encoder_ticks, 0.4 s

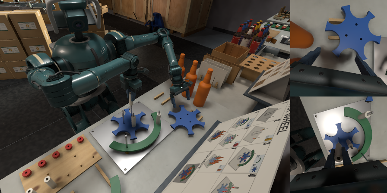R joints 107 9 -92 105 -73 87 10, 337 42 203, 0 -1 -100, 100 -9 0, 20. L joints 106 69 -124 110 -109 50 33, 490 341 63, 41 -4 -91, -26 -96 -7, 110. Torso joints 367. Base. Camera 765 -373 724, -48 59 -65, 76 65 3
3269,2150,1000,3244,1215,3033,2165,20,3250,2834,634,3299,809,2620,2418,110,367,0,0,2048

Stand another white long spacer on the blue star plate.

3253,2148,984,3252,1193,3016,2171,0,3250,2834,634,3298,809,2620,2418,110,367,0,0,2048
